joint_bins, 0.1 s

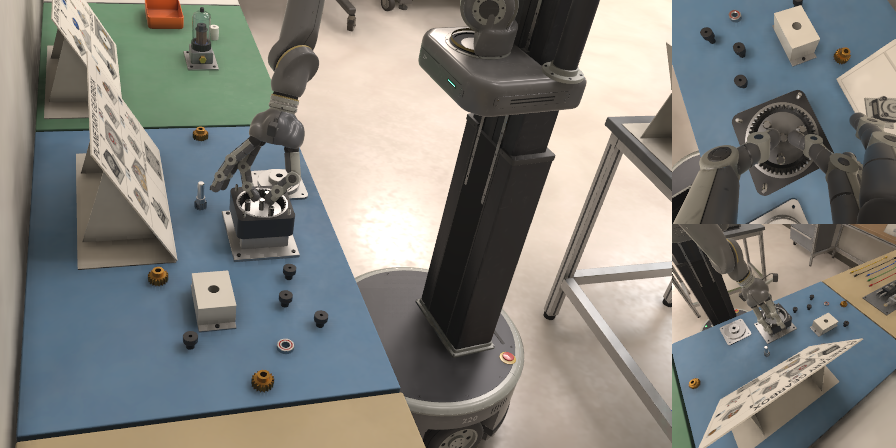R joints 31 51 34 122 -33 -2 55, 574 104 108, 29 39 -87, 83 -55 3, 9, tips 0 -17 175, 30 94 176, 0 15 178, -30 94 176. Torso joints 885. Base. Camera 1038 1364 1044, -37 -72 -59, -92 37 12

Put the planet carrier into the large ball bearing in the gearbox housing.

132 125 133 129 128 132 127 16 128 127 128 128 133 126 128 129 128 128 133 126 128 128 128 128
